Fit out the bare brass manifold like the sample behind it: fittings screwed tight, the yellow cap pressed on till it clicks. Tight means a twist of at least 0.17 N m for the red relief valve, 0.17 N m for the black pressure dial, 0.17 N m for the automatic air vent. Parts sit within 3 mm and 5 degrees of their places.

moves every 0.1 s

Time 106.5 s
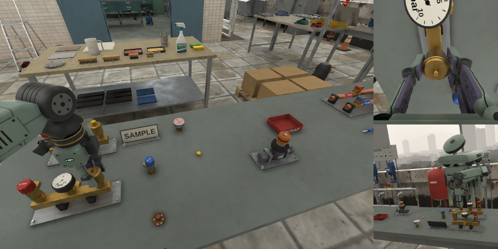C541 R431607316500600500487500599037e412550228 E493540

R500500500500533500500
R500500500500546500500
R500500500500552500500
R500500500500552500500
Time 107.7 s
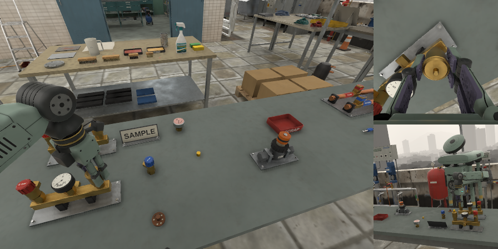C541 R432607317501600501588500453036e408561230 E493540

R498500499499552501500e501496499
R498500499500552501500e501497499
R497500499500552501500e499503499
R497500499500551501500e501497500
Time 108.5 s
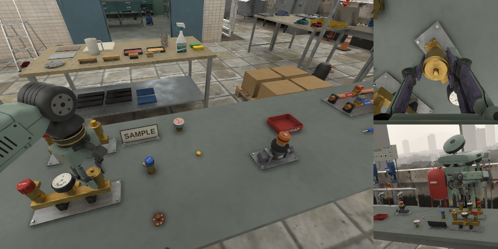C541 R432607316501600500464500407036e408561231 E493540

R497500501501536501500e500501499
R497500501501532501500e503491497
R497500501501528501500
R497500501501524501500
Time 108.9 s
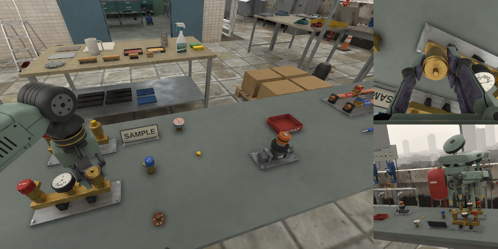C541 R432607316500600500420500441036e408561230 E493540

R497500501500521500500
R498500501500517500500
R498500500501510501500
hold
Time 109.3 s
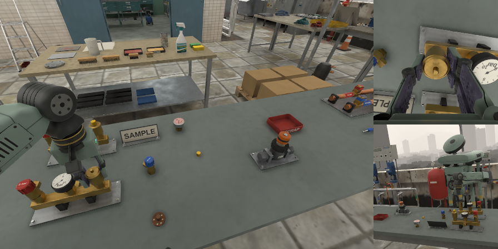C541 R432607316500600500408500460036e407563231 E493540

hold
R500500500500500500500
hold
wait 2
R500500500500500500525
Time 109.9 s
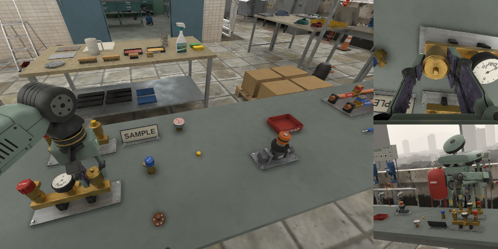C541 R432607316500600500408500461036e407563231 E493540

hold
hold
hold
hold
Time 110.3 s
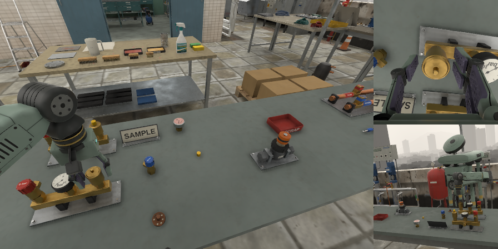C541 R432607316500600500408500461062e407563231 E493540

hold
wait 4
R500499499500501500500
hold
R500500500500501500500
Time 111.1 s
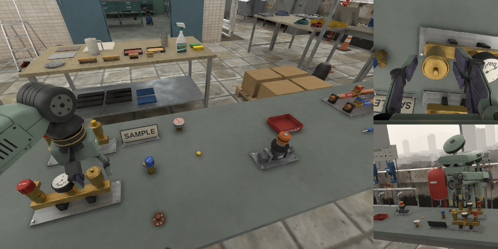C541 R432607316500600500408500462061e408563231 E493540

hold
hold
R499490500e504485498
R500480501500501500500e507473498
R509474504500502500500e507474505
